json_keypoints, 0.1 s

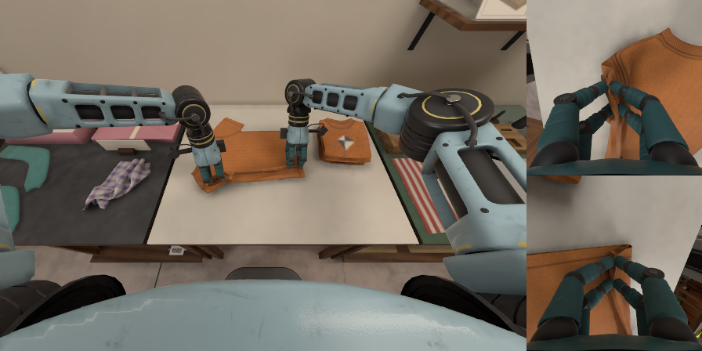R 480 -106 31, -43 -2 -90, -90 -4 43, 0, tips 19 -7 131, 19 7 132, -19 5 132, -19 -9 131. L 410 145 66, -12 -2 -99, 96 24 -12, 0, tips 19 1 130, 19 -14 130, -19 -5 132, -19 11 132. Base. Head 0 57. Camera 124 0 513, 54 0 -84, 0 -100 0
{"right": {"points": [531.6, -104.4, 139.8, 489.2, -106.0, 27.1, 471.2, -106.7, 35.6], "thumb": [18.5, -7.5, 131.0], "index": [18.6, 7.2, 132.4], "middle": [-18.6, 5.3, 132.1], "ring": [-18.6, -8.9, 131.5]}, "left": {"points": [423.5, 147.1, 185.5, 419.3, 146.9, 65.2, 400.0, 142.1, 67.5], "thumb": [19.0, 1.3, 130.1], "index": [18.6, -14.5, 130.5], "middle": [-18.6, -5.0, 131.6], "ring": [-18.6, 10.5, 131.5]}, "base": [0.0, 0.0, 0.000], "head": [0.001, 0.999]}

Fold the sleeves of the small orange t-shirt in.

{"right": {"points": [531.6, -104.4, 139.7, 489.2, -105.9, 27.1, 471.1, -106.7, 35.7], "thumb": [18.7, 25.2, 107.9], "index": [18.6, -39.5, 89.5], "middle": [-18.6, -39.1, 89.5], "ring": [-18.6, 35.4, 91.9]}, "left": {"points": [447.7, 149.1, 186.0, 436.9, 147.4, 66.1, 417.5, 144.3, 69.5], "thumb": [18.7, -28.2, 107.0], "index": [18.6, 29.3, 95.7], "middle": [-18.6, 39.2, 89.0], "ring": [-18.6, -35.0, 92.5]}, "base": [-0.2, 0.1, 0.000]}
